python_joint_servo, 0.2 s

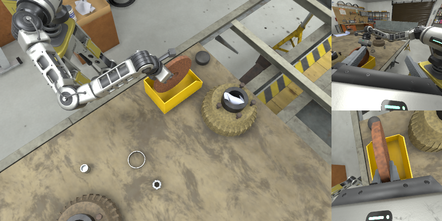R joints 56 46 -37 89 -105 83 -17, 565 -242 181, 39 40 -83, 71 -71 -2, 16. L joints 54 33 -23 90 -48 85 -62, 435 95 364, -25 -97 -7, -95 26 -18, 110. Torso joints 414. Camera 605 -778 969, -4 42 -91, 99 11 1
right.servo_j([0.981, 0.798, -0.643, 1.550, -1.832, 1.441, -0.289])
right.gripper.move(0.016)
left.servo_j([0.934, 0.574, -0.396, 1.563, -0.846, 1.488, -1.084])
left.gripper.move(0.110)
torso.move(0.414)

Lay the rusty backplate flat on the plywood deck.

right.servo_j([1.089, 0.807, -0.619, 1.548, -1.784, 1.535, -0.263])
right.gripper.move(0.000)
left.servo_j([0.932, 0.576, -0.394, 1.567, -0.846, 1.487, -1.084])
